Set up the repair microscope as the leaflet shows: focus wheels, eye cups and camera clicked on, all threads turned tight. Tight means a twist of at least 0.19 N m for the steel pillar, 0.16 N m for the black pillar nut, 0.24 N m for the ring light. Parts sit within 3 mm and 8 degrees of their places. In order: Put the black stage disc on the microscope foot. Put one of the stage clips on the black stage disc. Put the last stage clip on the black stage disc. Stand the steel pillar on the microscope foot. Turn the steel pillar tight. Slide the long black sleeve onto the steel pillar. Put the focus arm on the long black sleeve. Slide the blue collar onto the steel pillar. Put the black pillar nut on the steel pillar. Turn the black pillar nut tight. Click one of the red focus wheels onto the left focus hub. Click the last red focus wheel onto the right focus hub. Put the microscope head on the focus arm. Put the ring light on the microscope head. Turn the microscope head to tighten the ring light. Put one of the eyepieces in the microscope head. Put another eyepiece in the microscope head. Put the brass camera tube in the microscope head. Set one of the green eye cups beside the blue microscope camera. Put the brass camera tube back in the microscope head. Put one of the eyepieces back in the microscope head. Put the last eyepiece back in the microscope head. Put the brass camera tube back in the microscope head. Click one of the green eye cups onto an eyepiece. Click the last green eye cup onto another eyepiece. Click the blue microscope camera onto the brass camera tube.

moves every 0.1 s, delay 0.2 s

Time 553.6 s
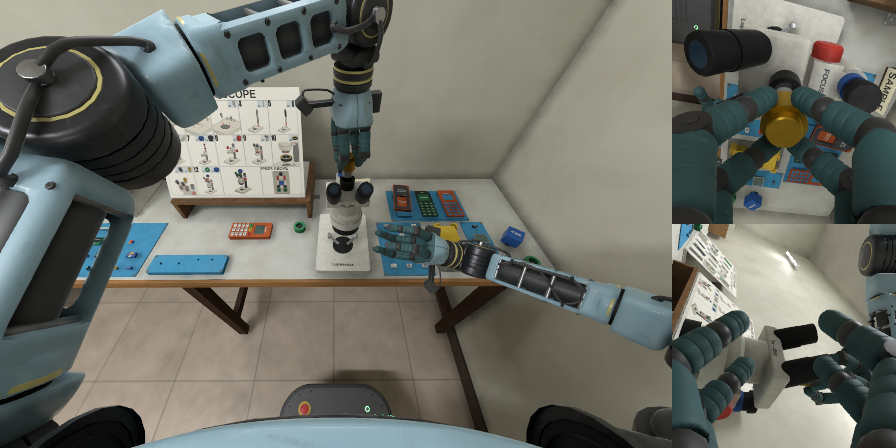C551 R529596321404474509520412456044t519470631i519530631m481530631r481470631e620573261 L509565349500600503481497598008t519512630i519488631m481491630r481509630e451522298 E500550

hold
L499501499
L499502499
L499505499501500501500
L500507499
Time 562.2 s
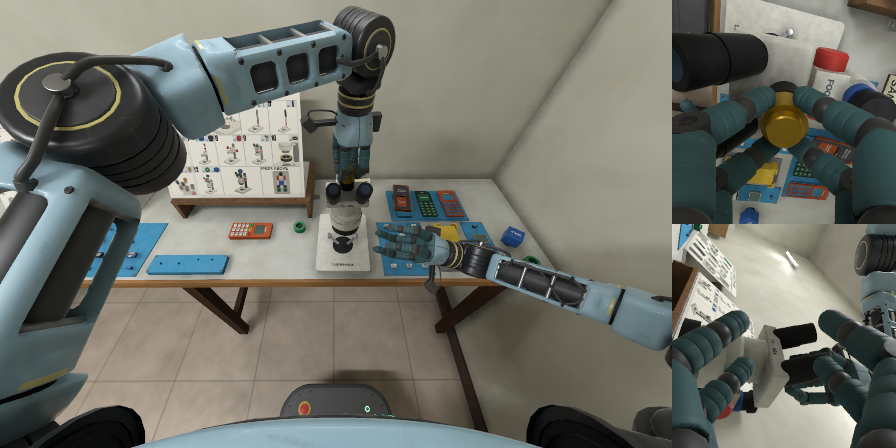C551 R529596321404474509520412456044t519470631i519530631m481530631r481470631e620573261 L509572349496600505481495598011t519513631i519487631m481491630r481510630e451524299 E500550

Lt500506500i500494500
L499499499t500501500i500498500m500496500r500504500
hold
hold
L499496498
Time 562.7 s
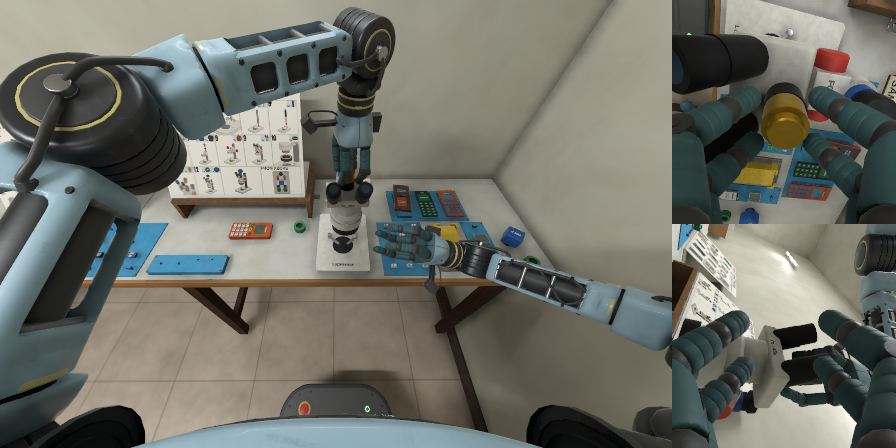C551 R529596321404474509520412456044t519470631i519530631m481530631r481470631e620573261 L509573349496600505481495598030t519523631i519477631m481477631r481522631e451524299 E500550

L499492498
L499486498
L500482498
L500482498
L500486498
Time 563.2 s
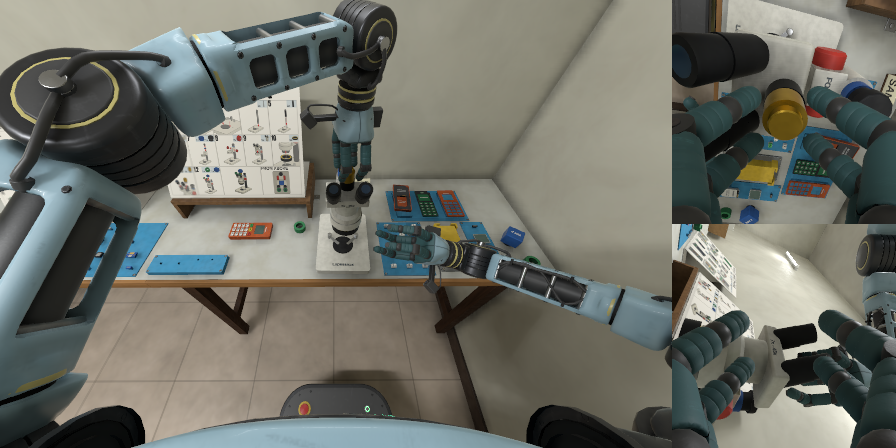C551 R529596321404474509520412456044t519470631i519530631m481530631r481470631e620573261 L509569349496600505481495598029t519522631i519477631m481477631r481522631e451524299 E500550

L499492498
hold
hold
hold
R509501500500500497500t500504500i500496500m500496500r500504500
R522504501499500494500t500503500i500495499m500494499r500506499
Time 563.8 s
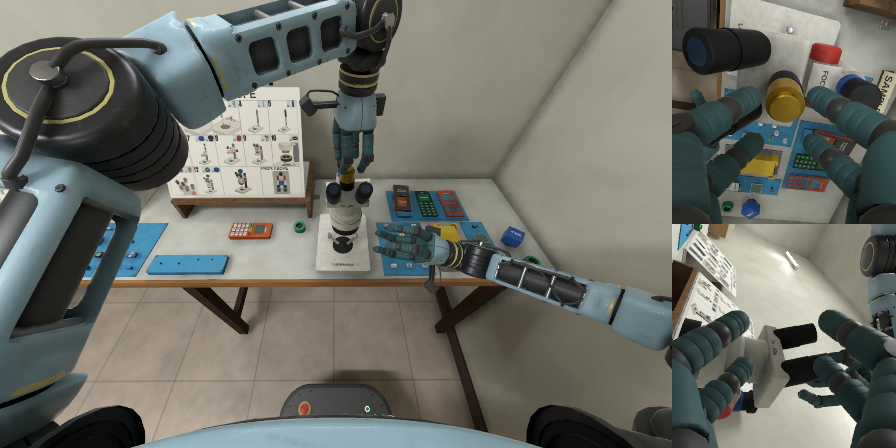C551 R529596321404474509520412456044t519470631i519530631m481530631r481470631e620573261 L510565349496600505481495598029t519522631i519477631m481477631r481522631e453522298 E500550

R540507503498500487500t500503500i500496500m500497500r500503500
R555509505498500481500t500504499i500494499m500494499r500506499
R565511506497500473500t500501500i500499500m500501500r500500501
R570512506496500469500i500501500m500501500r500499500
R572512507495500464500
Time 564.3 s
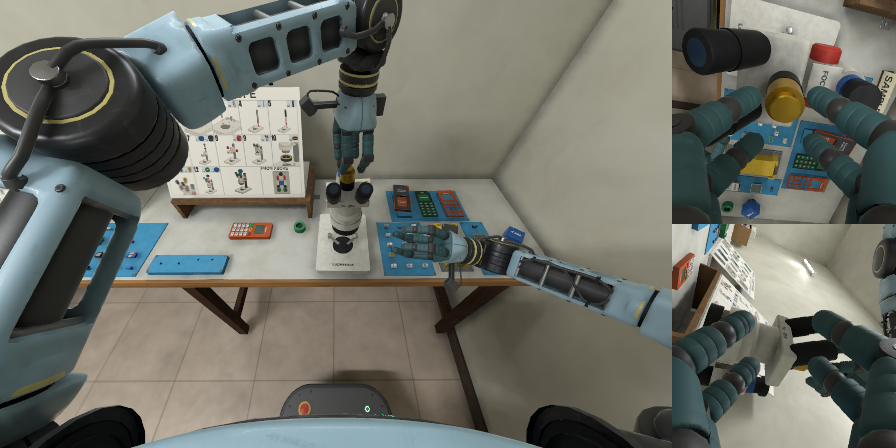C551 R541599322401487509508410458035t519474631i519525631m481525631r481475631e623567256 L510565349496600505481495598029t519522631i519477631m481477631r481522631e453522298 E500550

R571512507495500462500
R571512507495500459500
R571512508495501458500
R570511508495502457500
R570512508495502457500
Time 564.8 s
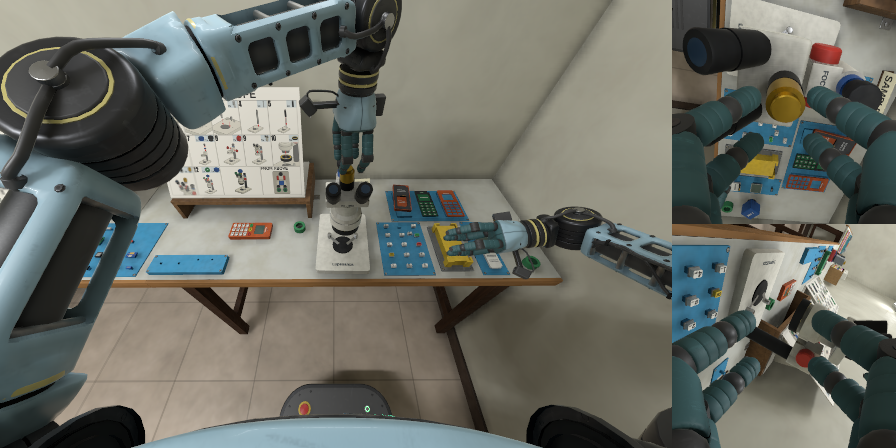C550 R573606325409540508460416464036t519474631i519526631m481526631r481474631e627557249 L509565349496600505481495598029t519522631i519477631m481477631r481522631e453522298 E500550

R570512508495502457500
R570513508495502458500
R569515508496502460500
R567518507497501463500
R564523507497501467500
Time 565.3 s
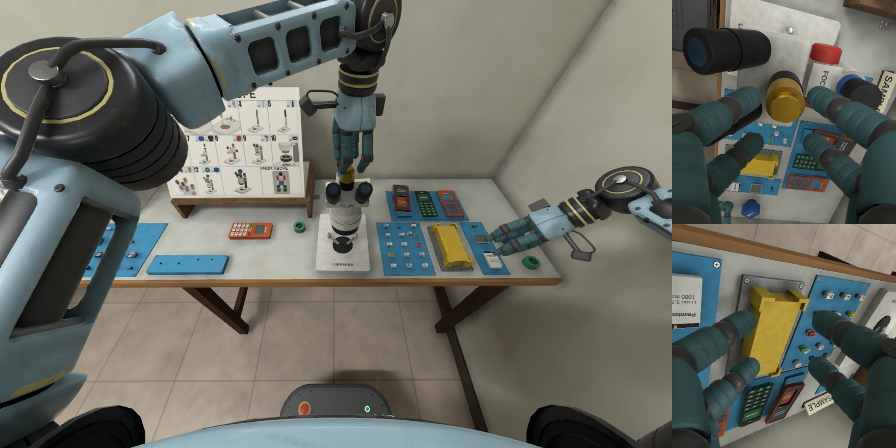C550 R606613328450587504416453472036t519474631i519526631m481526631r481474631e627554250 L509565349496600505481495598029t519522631i519477631m481477631r481522631e453522298 E500550

R557529506497501472500e495502518
R540531504498501479500e495504515 Le504498499
R523527502500500486500
R508518500500500492500
hold
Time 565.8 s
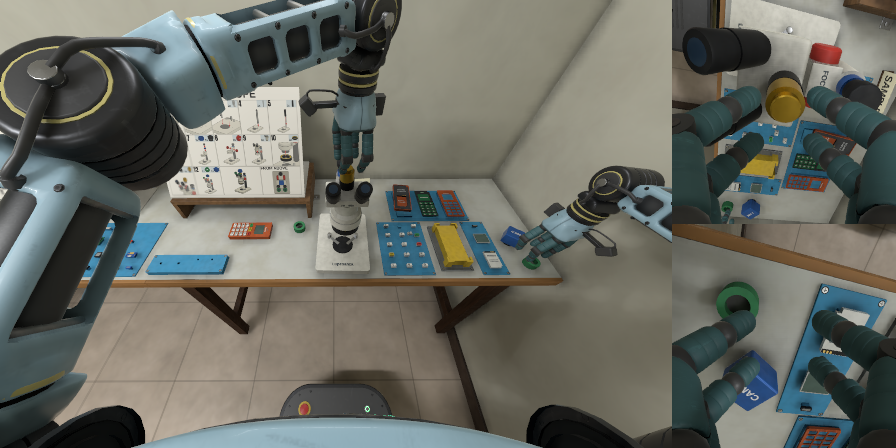C551 R633624331493600500403493475036t519474631i519526631m481526631r481474631e625555256 L509565349496600505481495598029t519522631i519477631m481477631r481522631e453521298 E500550

R499502499
hold
hold
hold
hold
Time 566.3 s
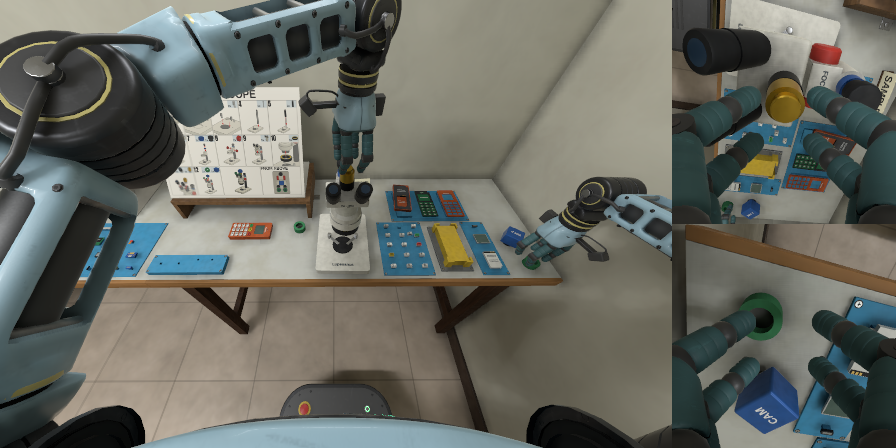C551 R636629331500600500403500475036t519474631i519526631m481526631r481474631e625556257 L509565349496600505481495598029t519522631i519477631m481477631r481522631e453521297 E500550

R498499499
hold
R498499499
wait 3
R503492498
R507488498
R512493497
R514503497501500500500
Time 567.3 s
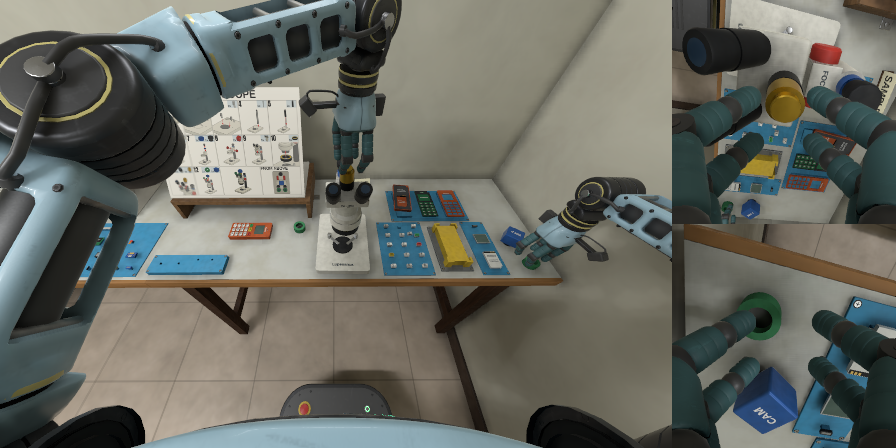C551 R636628331500600500403500475036t519474631i519526631m481526631r481474631e625556257 L509565349496600505481495598029t519522631i519477631m481477631r481522631e453521297 E500550

R511507498
hold
hold
hold
hold
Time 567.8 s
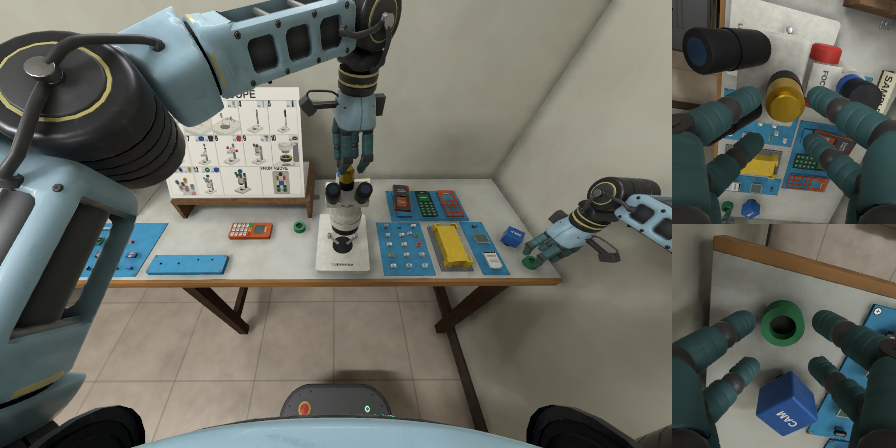C551 R641629330500600500403500475036t519474631i519526631m481526631r481474631e625556257 L509565349496600505481495598029t519522631i519477631m481477631r481522631e453521297 E500550

R499503499
R499508499
R499515499
R499518499
R499516499
